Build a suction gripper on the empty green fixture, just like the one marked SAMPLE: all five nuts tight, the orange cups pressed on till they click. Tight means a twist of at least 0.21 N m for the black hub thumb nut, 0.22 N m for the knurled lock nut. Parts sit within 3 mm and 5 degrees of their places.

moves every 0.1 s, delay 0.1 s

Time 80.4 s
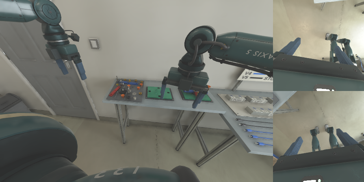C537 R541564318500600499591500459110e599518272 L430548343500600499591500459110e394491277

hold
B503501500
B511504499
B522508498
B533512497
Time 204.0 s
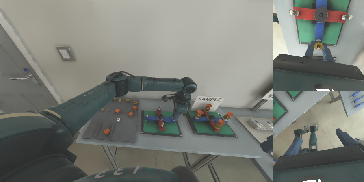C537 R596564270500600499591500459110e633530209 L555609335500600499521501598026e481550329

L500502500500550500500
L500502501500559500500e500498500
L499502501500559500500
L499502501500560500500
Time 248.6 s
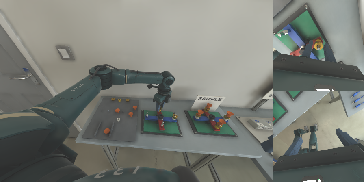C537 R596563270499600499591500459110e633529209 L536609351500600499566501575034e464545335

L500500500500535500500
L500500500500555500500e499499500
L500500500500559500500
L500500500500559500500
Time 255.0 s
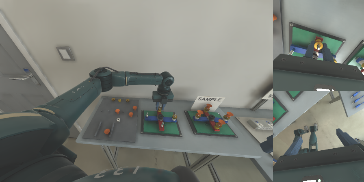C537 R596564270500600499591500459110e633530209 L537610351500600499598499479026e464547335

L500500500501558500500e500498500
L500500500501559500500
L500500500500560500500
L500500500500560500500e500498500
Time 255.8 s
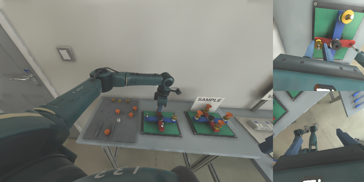C537 R596565270500600499591500459110e633530209 L537611351500600499459499409026e464547334

L500500500500560500500e499498500
L500500499500559500500
L500500500500560500500
L500501499500560500500e499499500
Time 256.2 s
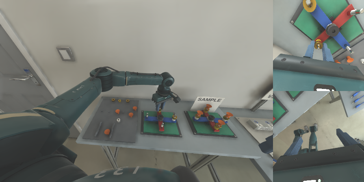C537 R596565270500600499591500459110e633530209 L537611351500600499403499475026e464547334

L500501500500560500500
L500500500500559500500
L500500500500560500500e498499500
L500500500500553500500
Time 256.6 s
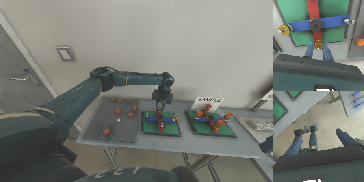C537 R596564270500600499591500459110e633530209 L536611350500600499420500560026e464546335

L501500500500544500500
L501500500500526500500
L501500500500509500500
hold
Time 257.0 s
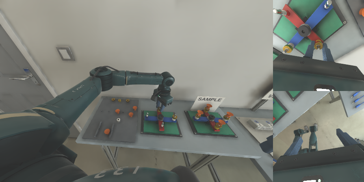C537 R596564270500600499591500459110e633530209 L537610351499600499451501587026e464546334

hold
L500500500500504499500
L500500500500507499500
hold
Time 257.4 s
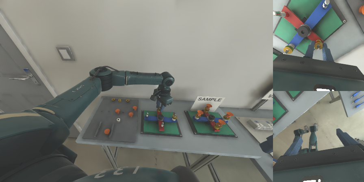C537 R596564270500600499591500459110e633530209 L536610351500600499456501590025e464546335

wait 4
L501501500
hold
hold
L500501500500501500511
hold
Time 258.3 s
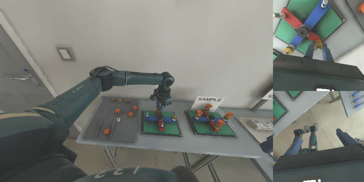C537 R596564270500600499591500459110e633530209 L537610351500600499456501590026e464547335

L500501500
hold
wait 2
L499489500500493500500e499491501
L497478501500484500500e497484502
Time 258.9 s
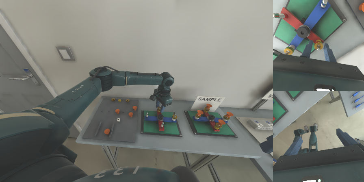C537 R596564270500600499591500459110e633530209 L536610351500600499456501590036e464545335

L490471505500471500500
L482470508500459500500
L477474510500452500500
L474482510499450500500
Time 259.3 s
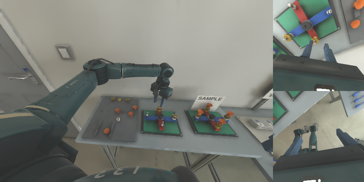C537 R596562270499600499591500459110e633529209 L531596353500600500418500557036e457538336

L474489511499450500500e477492501
L474495512500450501500e478494500
L474498512500450501500e478497499
L474500511500449500494e478500499
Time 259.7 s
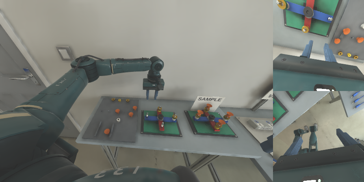C537 R596564270500600499591500459110e633530209 L519594358500600499401500485036e447537336

L475500511500449500500e478499498
L475500511499450500500e481499498
L475500511499449500500e480500497
L476500510500450500500e482498497
